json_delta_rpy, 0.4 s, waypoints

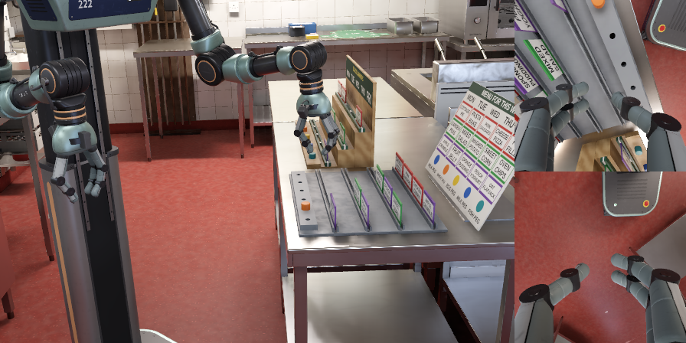R 276 -241 169, 0 0 -100, -2 100 0, 26, tips 0 -22 146, 12 21 147, -12 21 147. L 465 333 140, 8 6 -100, -98 -19 -9, 27, tips 0 22 146, 12 -22 147, -12 -21 146. Base. Camera 1246 -823 594, -61 71 -35, 77 64 -4

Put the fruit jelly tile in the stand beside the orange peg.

{"right": {"position": {"x": 0.2, "y": -0.3, "z": -0.2}, "grip": 0.20, "thumb": {"thumb_x": 0.0, "thumb_y": -0.5, "thumb_z": 0.6}, "index": {"index_x": 0.0, "index_y": 0.1, "index_z": -0.3}, "middle": {"middle_x": 0.0, "middle_y": 0.1, "middle_z": -0.3}}, "left": {"position": {"x": 110.9, "y": -111.1, "z": -34.8}, "rotation": {"roll": -1.6, "pitch": -3.9, "yaw": 25.5}, "thumb": {"thumb_x": 0.0, "thumb_y": 0.1, "thumb_z": 0.0}, "index": {"index_x": 0.0, "index_y": -0.1, "index_z": -0.1}, "middle": {"middle_x": 0.0, "middle_y": -0.1, "middle_z": -0.1}}}
